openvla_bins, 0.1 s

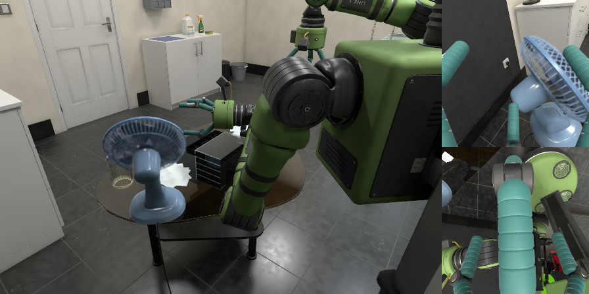R 258 -213 858, 0 88 48, 99 -5 9, 102. L -108 -99 805, -99 -5 10, 10 -71 69, 102. Camera 750, 0 -88 -48

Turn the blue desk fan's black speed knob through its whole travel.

128 134 131 128 128 128 255 128 134 131 128 128 128 255
